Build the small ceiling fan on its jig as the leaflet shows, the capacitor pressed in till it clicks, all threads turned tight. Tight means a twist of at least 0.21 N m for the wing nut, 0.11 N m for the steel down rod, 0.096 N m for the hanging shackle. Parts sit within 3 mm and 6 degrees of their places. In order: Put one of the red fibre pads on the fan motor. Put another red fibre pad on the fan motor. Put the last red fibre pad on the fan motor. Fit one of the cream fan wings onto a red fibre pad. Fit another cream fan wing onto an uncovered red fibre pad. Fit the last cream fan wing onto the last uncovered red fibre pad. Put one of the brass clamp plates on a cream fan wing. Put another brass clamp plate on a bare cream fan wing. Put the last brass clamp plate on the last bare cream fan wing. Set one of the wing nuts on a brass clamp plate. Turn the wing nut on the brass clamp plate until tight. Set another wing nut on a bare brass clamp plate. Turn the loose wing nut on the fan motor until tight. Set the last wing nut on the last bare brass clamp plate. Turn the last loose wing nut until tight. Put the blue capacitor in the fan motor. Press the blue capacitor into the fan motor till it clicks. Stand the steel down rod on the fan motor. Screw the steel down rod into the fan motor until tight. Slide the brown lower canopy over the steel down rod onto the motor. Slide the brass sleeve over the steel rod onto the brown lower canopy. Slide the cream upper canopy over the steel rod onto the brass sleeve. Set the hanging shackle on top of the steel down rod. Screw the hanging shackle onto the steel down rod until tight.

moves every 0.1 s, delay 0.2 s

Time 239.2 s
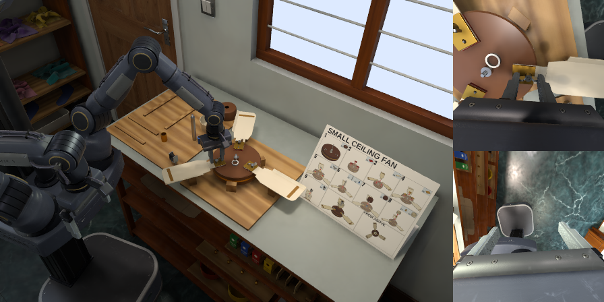C544 R413704401500600500460500408110e334645406 L489777523500600499406500467032e434662528

hold
hold
hold
hold
L499499500
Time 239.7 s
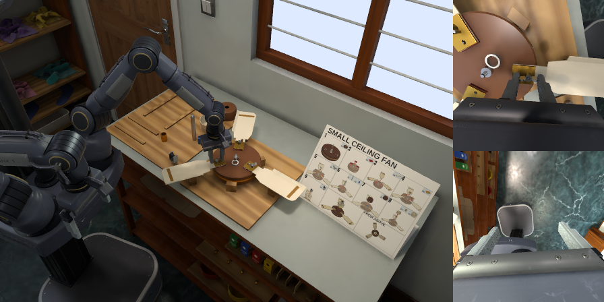C544 R413704401500600500460500408110e334645406 L489777522500600499405500467048e434662527

L499498500
L499493500
L498487502
L495482511
L491483522501499500500
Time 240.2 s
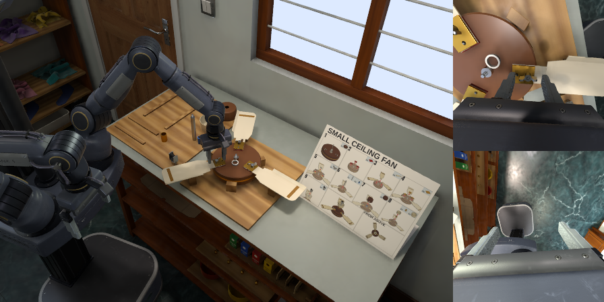C544 R413704401500600500460500408110e334645406 L489775523500600499405500468048e433661528

L486492537505494502500
L482503548511489505488
L480511553516484508500
L479514553519481510500e518515479
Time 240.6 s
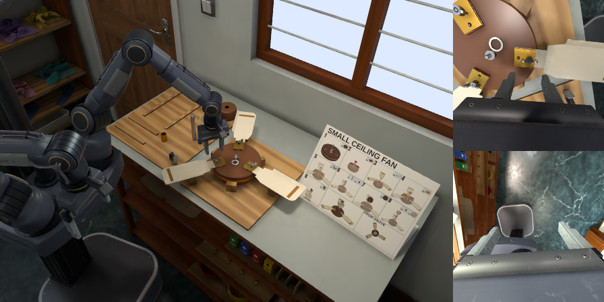C544 R413704401500600500460500408110e334645406 L484771537497600507408500460048e429658531

L479514551520481512500
L479513548519481512500
L481512543515484511500
L482512539512487510500
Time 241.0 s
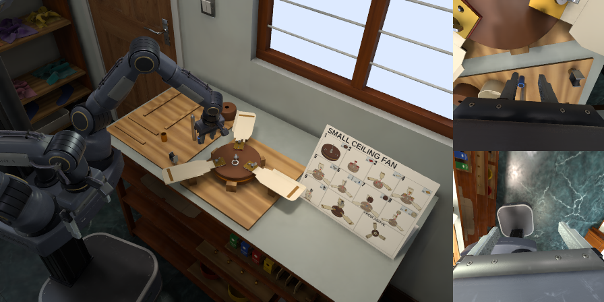C544 R413704401500600500460500408110e335645406 L476777556479594527420499440036e438666524

L486511532508490508500
L489509524505493505500
L493508515503497503500
L496507508
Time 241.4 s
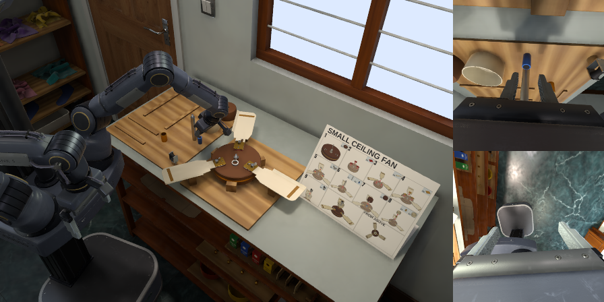C544 R413704401500600500460500408110e334645406 L469782572460585535433500425036e446675525

L498503502500500500500
hold
L499499500
hold
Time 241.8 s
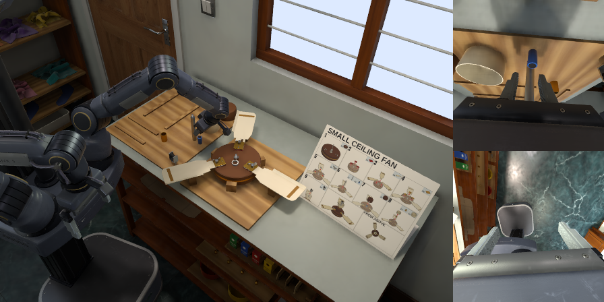C544 R413704401500600500460500408110e334645406 L469784574459584536434500425036e447677525

L499501500
L499505498
L499511496
L499516496
L499519497
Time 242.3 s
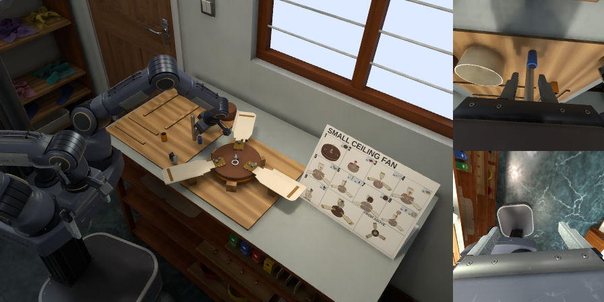C544 R413704401500600500460500408110e334645406 L468786573459584536434500425036e448679525

L499516498
L499512499500499500464
L499506500
L499502500
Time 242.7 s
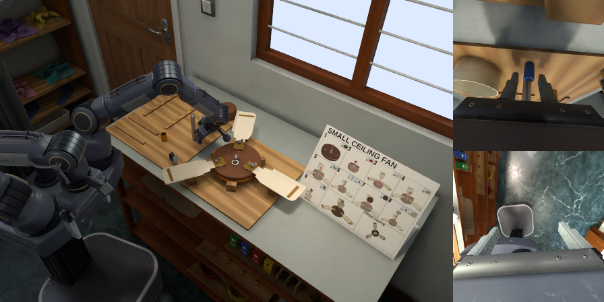C544 R413704401500600500460500408110e334645406 L468793572459584536434500425036e451684525

hold
hold
hold
hold
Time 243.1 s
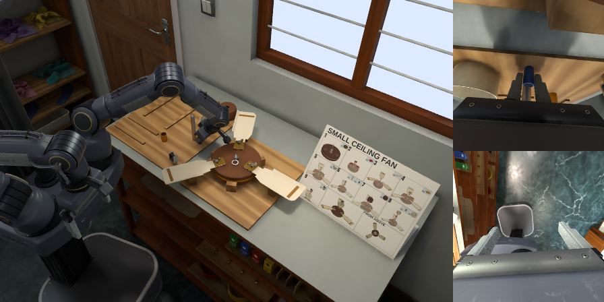C544 R413704401500600500460500408110e334645406 L468794572458584536435500424018e451684525

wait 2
L499493500
L500485499
L504476493
L510470485500501500500
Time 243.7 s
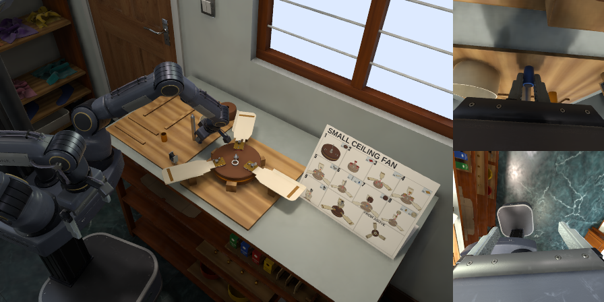C544 R413704401500600500460500408110e334645406 L469790572459584536435500424018e450682525

L519467474500506500500e489485482
L526468465501511500500
L532472459501516500500
L534476457500519500500
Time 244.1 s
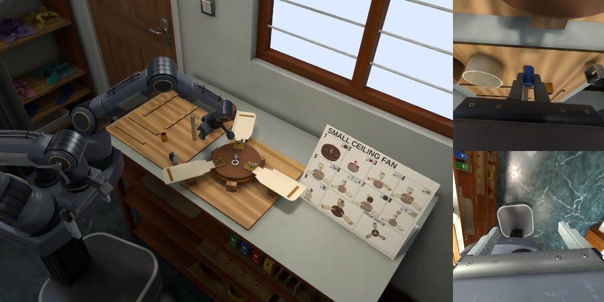C544 R413704401500600500460500408110e334645406 L476779562462584539429500430018e446676518

L535478457500521500500
L535478456500522500500
L535480455500521500500
L533484457500519500500
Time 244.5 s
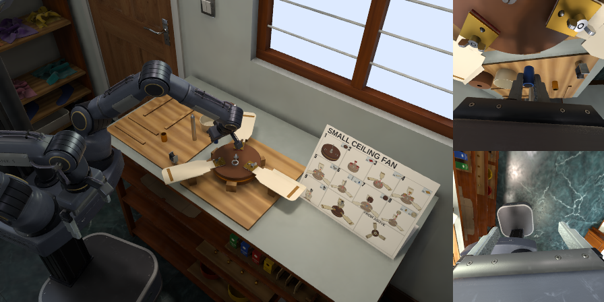C544 R413704401500600500460500408110e334645406 L491769544475584549411500454018e443674509

L531493461500516500500
L526502466500512500500
L517514479500508500500
L508520490
